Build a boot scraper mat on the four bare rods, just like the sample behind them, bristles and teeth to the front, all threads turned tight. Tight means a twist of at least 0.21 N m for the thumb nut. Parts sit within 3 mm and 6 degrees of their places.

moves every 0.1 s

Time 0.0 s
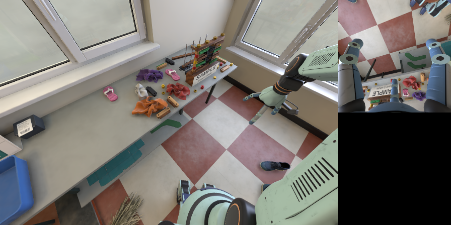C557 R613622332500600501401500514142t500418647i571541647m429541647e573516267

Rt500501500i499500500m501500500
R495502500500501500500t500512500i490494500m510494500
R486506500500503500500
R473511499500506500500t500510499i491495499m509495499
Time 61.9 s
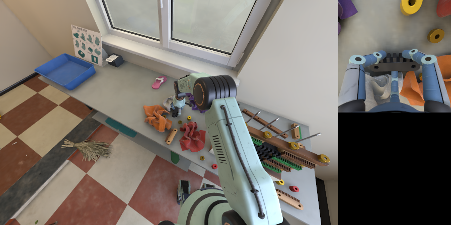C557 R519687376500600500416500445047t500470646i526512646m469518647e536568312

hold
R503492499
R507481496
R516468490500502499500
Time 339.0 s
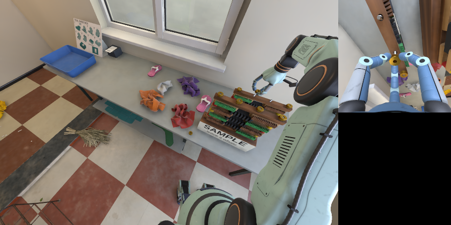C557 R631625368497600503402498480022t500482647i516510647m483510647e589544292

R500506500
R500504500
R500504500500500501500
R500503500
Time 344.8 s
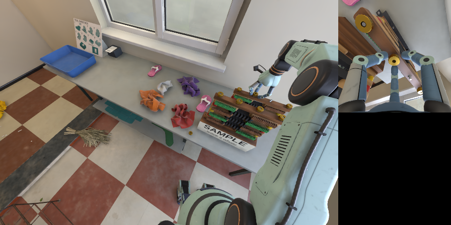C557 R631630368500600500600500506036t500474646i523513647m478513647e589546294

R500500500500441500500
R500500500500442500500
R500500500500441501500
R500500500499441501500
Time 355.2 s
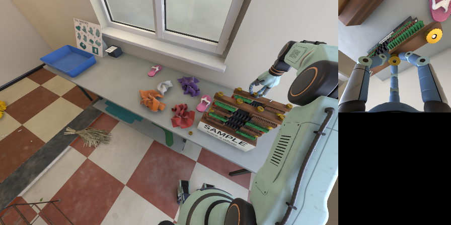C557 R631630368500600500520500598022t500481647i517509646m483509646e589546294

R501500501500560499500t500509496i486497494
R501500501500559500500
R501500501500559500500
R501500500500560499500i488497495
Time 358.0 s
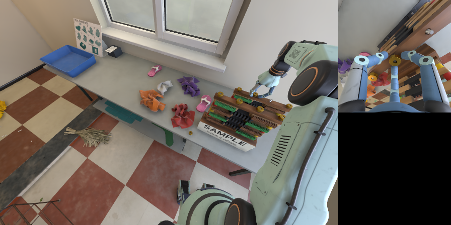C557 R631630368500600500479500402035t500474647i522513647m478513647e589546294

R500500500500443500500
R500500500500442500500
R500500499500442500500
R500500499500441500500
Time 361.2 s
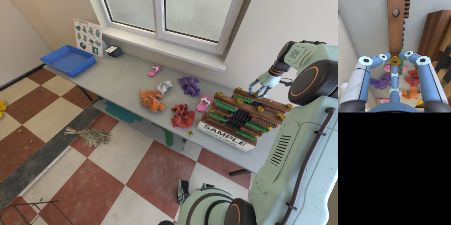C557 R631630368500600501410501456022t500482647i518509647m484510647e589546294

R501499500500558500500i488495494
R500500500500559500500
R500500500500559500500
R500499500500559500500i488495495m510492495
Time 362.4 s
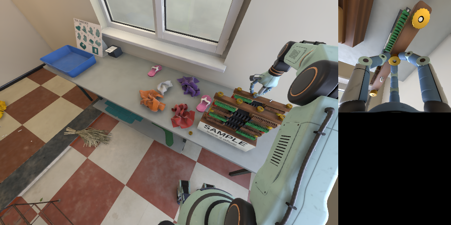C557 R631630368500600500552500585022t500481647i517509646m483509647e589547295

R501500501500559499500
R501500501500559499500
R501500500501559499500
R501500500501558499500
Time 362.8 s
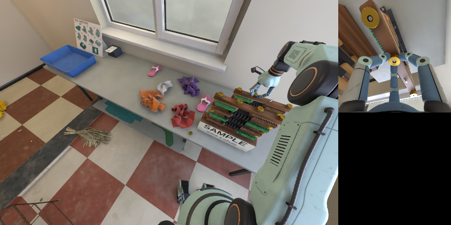C557 R631631368500600500600500501022t500481647i516509646m482508647e589546294

R501500500500559500500
R501499501500559500500i490496495
R501500500500559499500
R501500500500559499500
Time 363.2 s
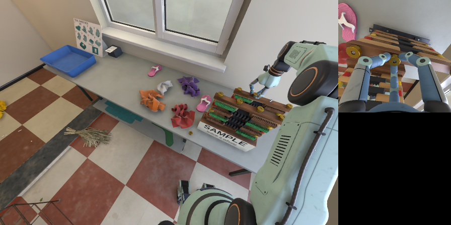C557 R631631368500600500564500423022t500481647i516510646m482508647e589546294

R501499500500559500500t500510496i491495496m512495494
R501499500500559500500
R501500500500555499500t500507497i493496497m509496496
R500500500500534499500t500502499i497498499m503498499
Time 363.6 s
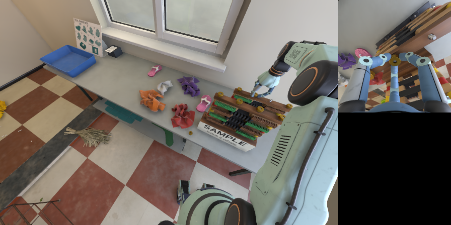C557 R631631368500600500482500402022t500482647i516510646m482510647e589546294

R500499500500512500500t500498500i501500500m499499500
Rt500496500i502501500m497501500
Rt500495500i504503499m495502500
Rt500494500i505503499m496502499
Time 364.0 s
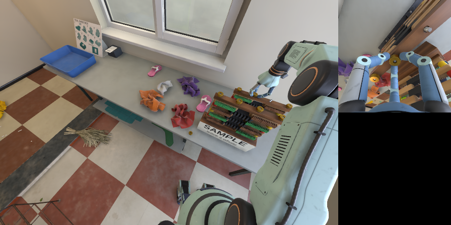C557 R631630368500600500472500404028t500478647i519511646m479511647e589546294

Rt500496500i503502500m498502499
hold
Ri500500501
hold
Rm501500500
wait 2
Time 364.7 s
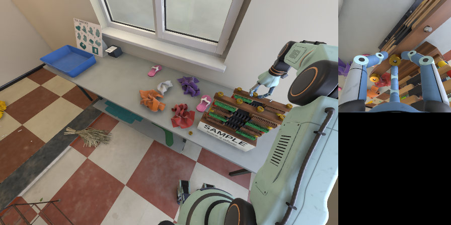C557 R631630368500600500472500404035t500474647i522513647m478513646e589546294

R500500500500476500500
R500500500500451500500
R500500500500442500500
R500500500500441500500
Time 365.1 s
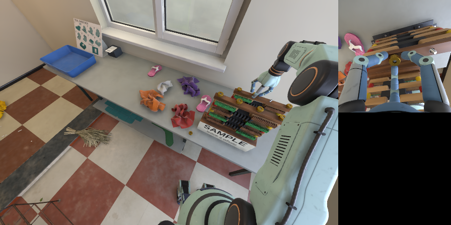C557 R631630368500600500540500408035t500474647i522513647m478513646e589546294

R500500499500441500500
R500500500500441501500
R500500500500441501500
R501500500500441500500
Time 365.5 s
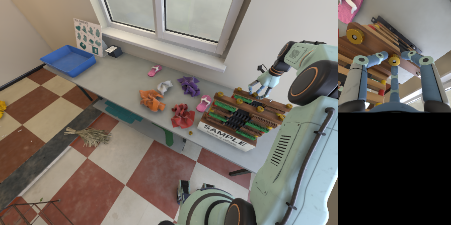C557 R631630368500600500593500464035t500474647i522513647m478513646e589546294

R500500500500441500500
R500500500500442500500
R500500500500442500500
R500500500500442501500
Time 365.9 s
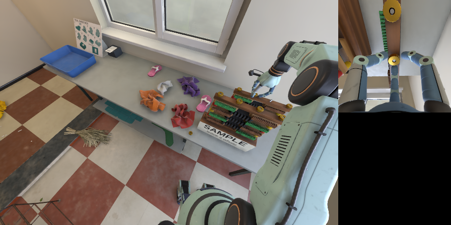C557 R631630368500600501581499559035t500474647i522513647m478513646e589546294

R500500500500441501500
R500500500500441500500
R500500500500441500500
R500500500500441500500
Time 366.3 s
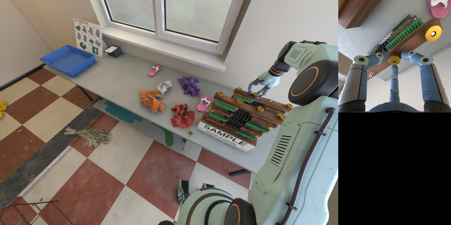C557 R631630368500600501504499600035t500474647i522513647m478513646e589546294

R500500500500441500500
R500500500500442500500
R500500500500441500500
R500500500499441500500
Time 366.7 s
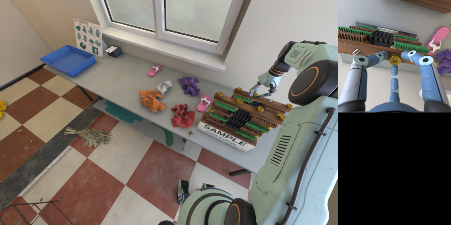C557 R631630368500600501425500566035t500474647i522513647m478513646e589546294

R500500500500442500500
R500500500500441500500
R500500500500441500500
R500500500500441500500t500506500i495497500m505497500
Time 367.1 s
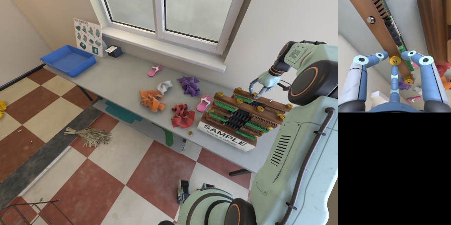C557 R631630368500600500400500494035t500474647i522513647m478513646e589546294

R500500500500441500500t500511500m509495500
R500500500500445500500t500505500i495496500m504498500
R500500500500465500500t500505500i499499500m500501500
Rt500503498i495496497m505499497
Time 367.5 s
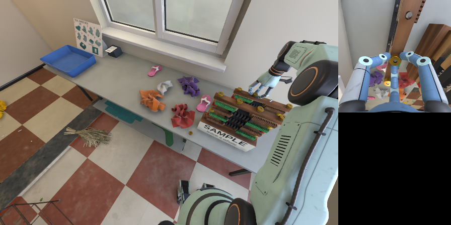C557 R631630368500600500432500427025t500481647i518511648m481510647e589546294

Rt500506497i491494495m510496495
Rm510495496
R500500500500504500500t500507497i491494496m511494496
R500500500500525500500t500511495i486492493m515492493
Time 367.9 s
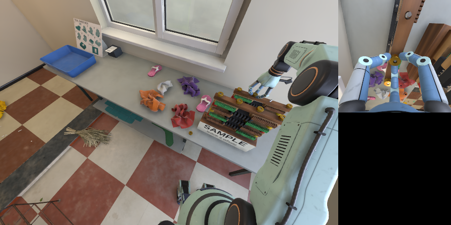C557 R631631368500600500430500429022t500482646i517510646m483510646e589546294

R500500500500547500500i485492492m516491492
R500500500500557500500t500512494i483492491m516490491
R500500500500559500500t500514493i481491490m518489490
R500499500500559500500t500516492i479490488m520488488
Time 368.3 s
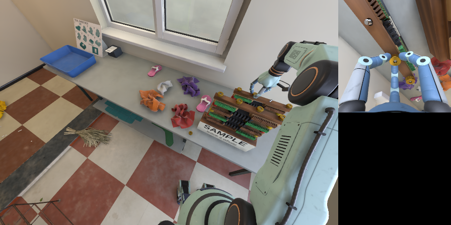C557 R631631368500600500401500511021t500482646i517510646m484510646e589546294

R500499500500559500500i478489487m521487487
R500499500500559499500
R500499501500559499500
R500499501500559500500
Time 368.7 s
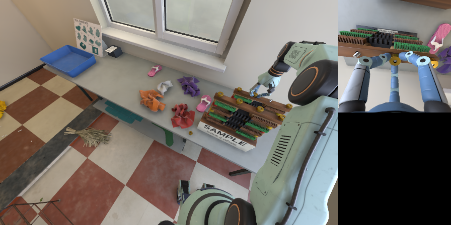C557 R631631368501600500446500584021t500482646i517509646m484509646e589546294

R500499501500559500500
R500499501500559500500
R500499501500559500500i477491488m519488488
R501499501500558500500
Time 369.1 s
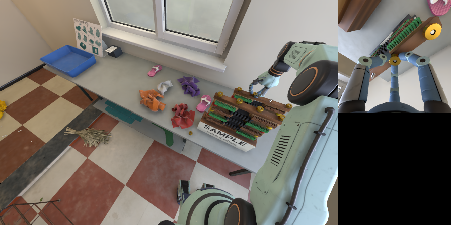C557 R631631368500600500532500595021t500482646i517509646m484509646e589546294

R501499501500560499500
R501499501500560499500
R501499501501559499500
R501499501501559499500
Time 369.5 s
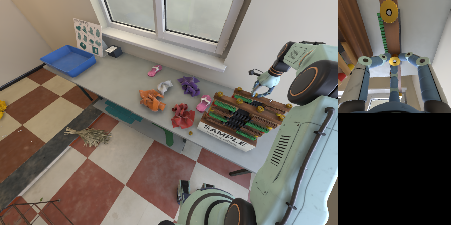C557 R630631368500600500594500534021t500482646i516510646m483508646e589546294

R501499500500559500500t500517491i480491488m521489487
R501499500500559500500
R501499501500559499500
R502499501500559499500i477494488m519485487
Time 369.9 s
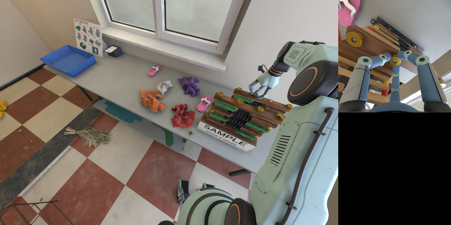C557 R630631368500600500585500448021t500483646i518504645m486514646e589546294

R502499500500559499500i476498489m517481488
R502499499500559499500i475501489m516478487
R500499499500560500500i477504491m513475488
R499499498500559500500t500517492i478506492m511471487
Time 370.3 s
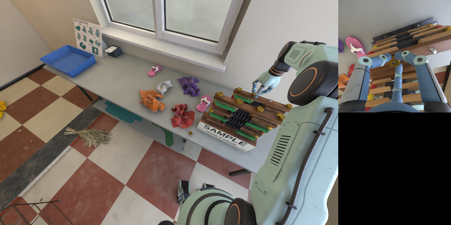C557 R631631368500600500513500401018t500483645i514500644m491519645e589547294

R498499498500555500500i480509493m509468487
R496499500500535499500i482509494
R494499502500513500500t501517491i485508495
Rt501517491i488502495
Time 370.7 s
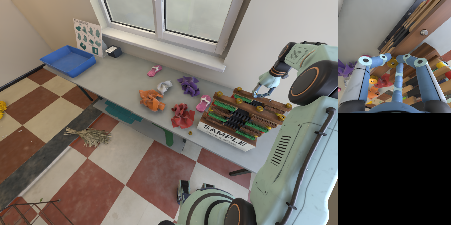C557 R632631367500600500472500404016t500482646i509508644m495517644e589546294

hold
Rt501513494i492499496m504477492
Rt500505498i497500499m502495498
Rt500499500i500501500m499500500
Rt500497500i501502500m496501500
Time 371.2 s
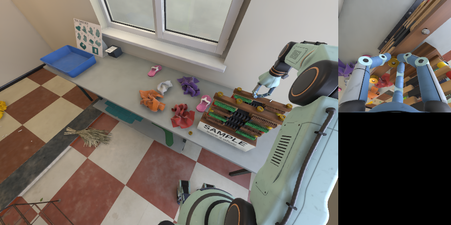C557 R631631368500600500472500404021t500481646i513508645m496521643e589546294

Rt500495500i502503500m494500501
Rt500490500i508506500m485501502
Rt500492500i509507500m481496502
Rt500496500i509507500m483496502
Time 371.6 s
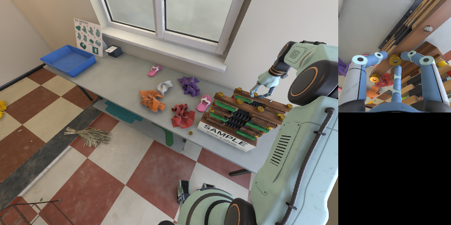C557 R631631368500600500472500404036t500473646i521513645m483520645e589546294

Ri505502501m492495501
Ri501499501
Rm501498500
R500498500
R500496500
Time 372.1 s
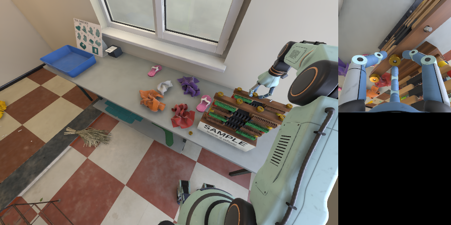C557 R631630368500600500472500404041t500472646i525514647m476515646e589546294

hold
hold
hold
R500494500
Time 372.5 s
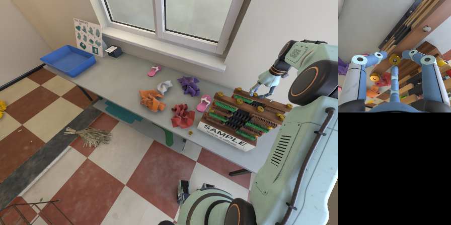C557 R631629368500600500472500404040t500472646i525514647m476515646e589546294

R499486499t500497500i502501500m498501500
R494470495
R487457489500497500500t500498500
R476457481500489500500
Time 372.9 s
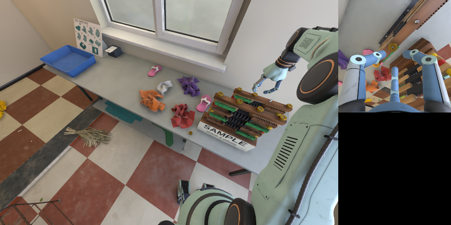C557 R626615364500600501476501403044t500469646i526515647m474516646e586539290

R467464474500481500500
R464470472499476500500
R464473472499473500500
R466477473499471501500
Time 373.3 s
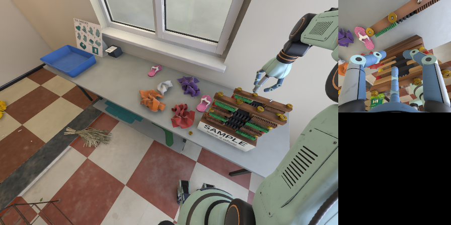C557 R613603354501600501507501400045t500469646i526515647m474516646e575523277

R467478474499470501500
R468480476499469501500
R468483477499467501500
R468487478499466501500
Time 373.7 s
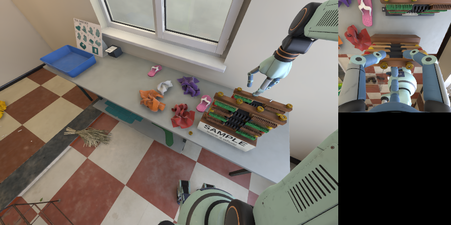C557 R597594342500600501558500418045t500469646i527515647m474516646e566513264

R468491480499467500500
R467497482500467500500
R466502483500466501500
R467505483499466501500
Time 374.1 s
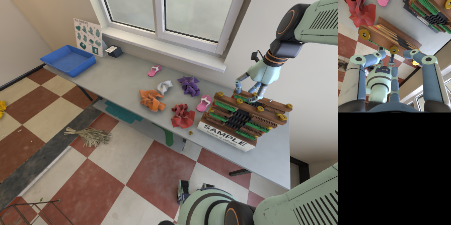C557 R582593334501600501591500457045t500469646i527515647m474516646e560508253

R467507485499466501500
R467509486499466501500
R468510487500466501500
R470512488500466501500
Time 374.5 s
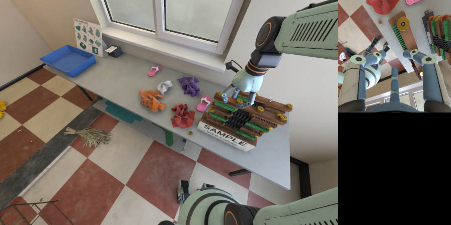C557 R568597328500600501600499509045t500469646i527515647m474516646e557506246

R471516490499466500500
R473520494499465500500
R475523497500465501500
R476526499500466501500
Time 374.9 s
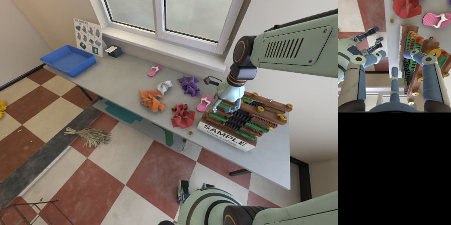C557 R556607325501600500581499558045t500469646i527515647m474516646e555506246

R477529500500466501500
R478530501500466501500
R478530501500467501500
R478531502500467501500
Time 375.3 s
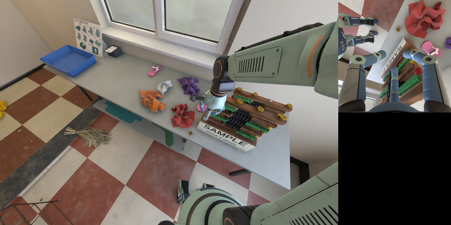C557 R547618325500600500547500588045t500469646i527515647m474516646e554508253

R479533502500467500500
R481534502500467500500
R484536502500467501500
R489538503500468501500
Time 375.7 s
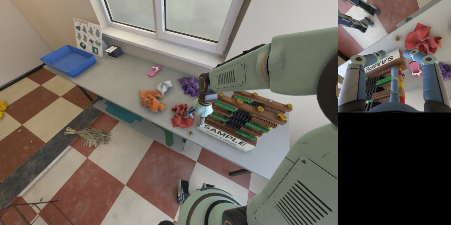C557 R538636327500600500493500600045t500469646i527515647m474516646e551512263

R494542504500468501500
R500545504500469501500
R504547504501470500500
R505549504501472500500
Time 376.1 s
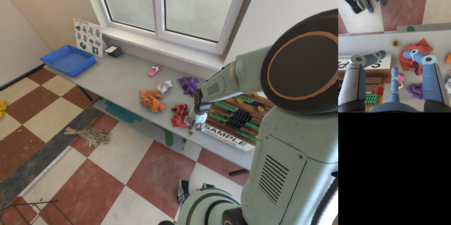C557 R538656328500600500448500585045t500469646i527515647m474516646e548521278

R506551504500475500500
R505548504500481500500
R503542503501487500500
R502529501501494500500
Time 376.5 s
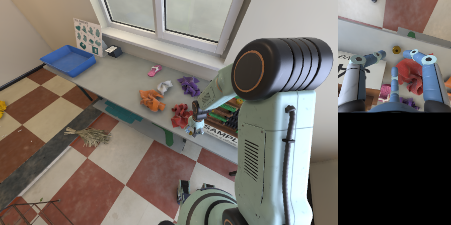C557 R540677330500600500428500569045t500469646i527515647m474516646e547534292

R502518500
R501508500
hold
hold
hold
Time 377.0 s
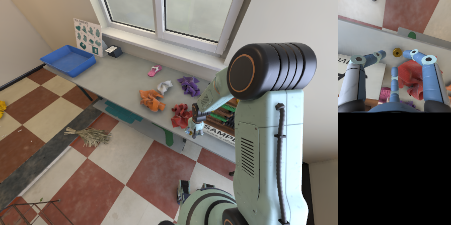C557 R541680330500600500428500569045t500469646i527515647m474516646e547537296

R500500500500499500500
R499502500
R496507501
R495512502
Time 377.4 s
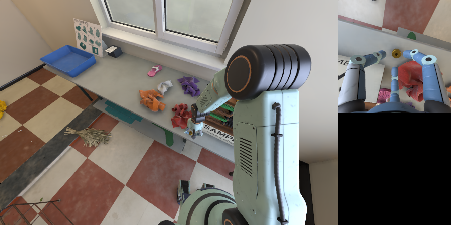C557 R540682330500600500427500569045t500469646i527515647m474516646e546538297

R496515502500499501500
R498515501
R499513500
R500510500t500511500i490494500m509494500
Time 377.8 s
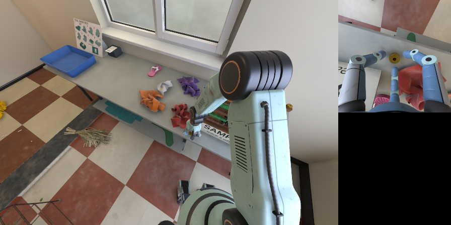C557 R539688331500600500427500568044t500470646i526515647m474516646e546543300

R500507500t500512500
Rt500512500i489494500m510494500
Rt500502500i497499499m502499500
Rt500504498i493497497m505497498
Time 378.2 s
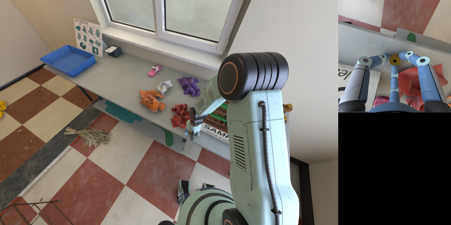C557 R539689331500600500427500568025t500480647i518510647m482511647e546544301

Rt500507496i490494494m509495495
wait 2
Ri491495496m509495496
Rt500507497
hold
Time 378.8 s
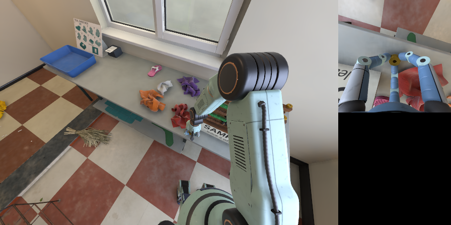C557 R539689331500600500427500568022t500481646i517509646m483510646e546545301

hold
R501491499
R502479498
R506463495
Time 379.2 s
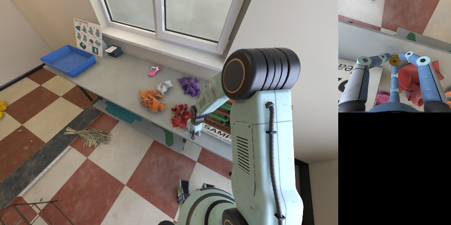C557 R539683330500600500427500568022t500481646i517509646m483510646e546541299

R509450492500499500500
R512444489500497500500
R515442488500496500500
R516443487500494500500
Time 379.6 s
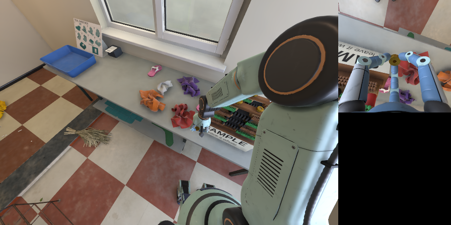C557 R544661326499600501424499565022t500481646i517509646m483510646e551523282

R516442487499493500500
R515442487499492500500
R516442488500490500500
R518443490500490500500
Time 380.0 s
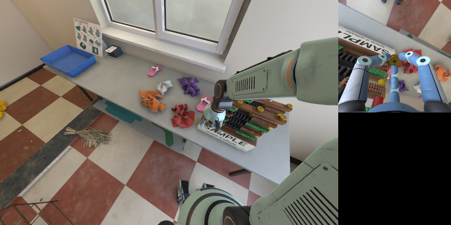C557 R552633320499600502416498554022t500481646i517509646m483510646e555510259

R520444495500489500500
R524445503500488500500
R527448511500488500500
R531450516500488500500
